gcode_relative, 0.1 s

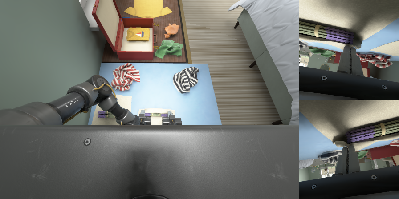R 354 -133 844, 81 -3 -59, 4 100 1, 2. L 361 44 843, 81 -4 -59, 5 100 0, 2. Base. Head 0 66. Camera 110 0 1618, 41 0 -91, 0 -100 0

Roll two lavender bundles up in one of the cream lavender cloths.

T1 G91 G1 X0.0 Y0.0 Z0.0 A0.0 B0.0 C0.0 S16.7
T2 G91 G1 X1.0 Y-0.1 Z0.0 A0.0 B0.0 C0.0 S16.7
